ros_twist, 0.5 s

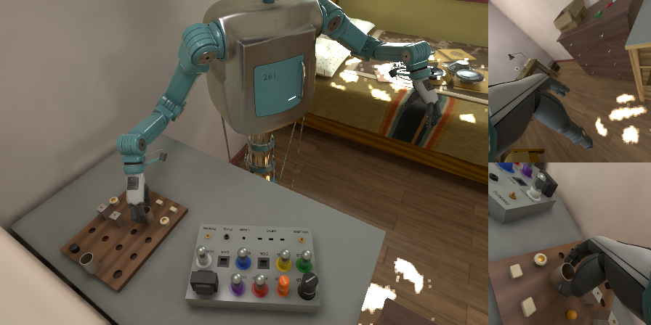R 221 -567 77, 1 0 -100, 88 -48 1, 44, tips 15 17 124, 23 76 126, 6 77 125. L 397 423 205, 0 0 -100, -100 0 0, 96, tips 15 12 123, 21 -106 124, 4 -106 125. Base. Camera 862 -517 816, -64 32 -70, 47 88 -3

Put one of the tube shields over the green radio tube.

right_twist: {linear: {x: 0.000, y: 0.000, z: 0.000}, angular: {x: 0.00, y: 0.00, z: 0.00}}
right_gripper: {position: 0.016}
right_thumb: {thumb_x: 0.002, thumb_y: 0.027, thumb_z: -0.002}
right_index: {index_x: 0.000, index_y: -0.021, index_z: -0.002}
right_middle: {middle_x: 0.002, middle_y: -0.017, middle_z: 0.000}
left_twist: {linear: {x: 0.000, y: 0.000, z: 0.000}, angular: {x: 0.00, y: 0.00, z: 0.00}}
left_gripper: {position: 0.096}
left_thumb: {thumb_x: 0.000, thumb_y: 0.000, thumb_z: 0.000}
left_index: {index_x: 0.000, index_y: 0.000, index_z: 0.000}
left_middle: {middle_x: 0.000, middle_y: 0.000, middle_z: 0.000}
cmd_vel: {linear: {x: 0.000, y: 0.000}, angular: {z: 0.000}}
